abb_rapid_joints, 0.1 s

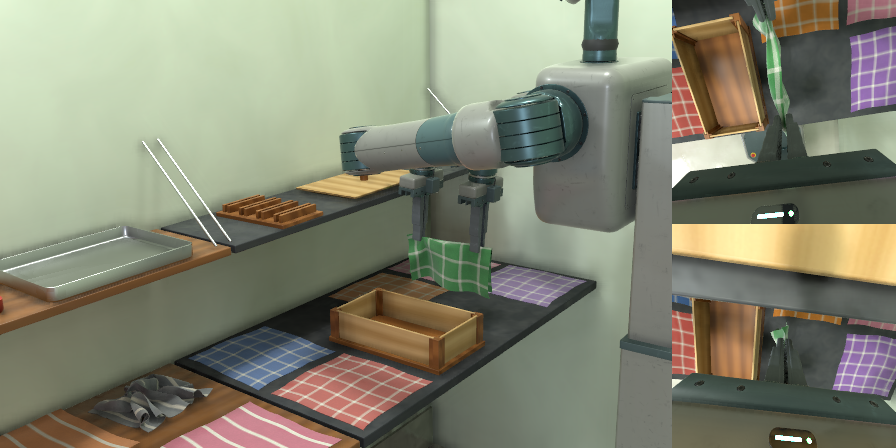R joints 78 37 -91 109 -106 85 -105, 578 -167 222, 7 -1 -100, -3 -100 0, 3. L joints 79 -6 -97 106 74 -88 112, 405 -164 222, 7 -1 -100, -2 -100 1, 9. Torso joints 814. Base. Camera -551 1476 816, 63 -73 -27, -77 -64 -4
T_ROB_R: MoveAbsJ [78.4,37.3,-91.1,109.3,-105.7,84.5,-105.5], vmax, fine, tool0;
T_ROB_R: g_MoveTo 2.6;
T_ROB_L: MoveAbsJ [79.1,-6.1,-97.3,105.9,73.8,-88.4,111.9], vmax, fine, tool0;
T_ROB_L: g_MoveTo 9.0;
Set_torso [813.6];
Set_base [0.0,0.0,0.0];

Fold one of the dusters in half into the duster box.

T_ROB_R: MoveAbsJ [79.0,33.0,-91.5,107.8,-106.8,84.4,-103.5], vmax, fine, tool0;
T_ROB_R: g_MoveTo 2.2;
T_ROB_L: MoveAbsJ [79.8,-2.0,-97.8,111.1,72.5,-89.0,114.0], vmax, fine, tool0;
T_ROB_L: g_MoveTo 4.2;
Set_base [0.0,-0.1,0.0];
